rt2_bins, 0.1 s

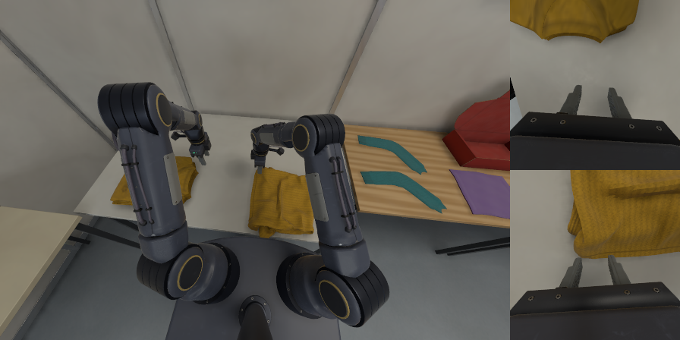R 534 30 89, -1 0 -100, -100 1 1, 45. L 511 291 159, 0 0 -100, 100 -1 0, 45. Base. Head 6 56. Camera 45 8 795, 55 5 -83, 10 -100 0

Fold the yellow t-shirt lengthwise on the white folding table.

0 130 129 120 128 128 128 151 128 128 128 128 128 128 150 128 128 128 128 128
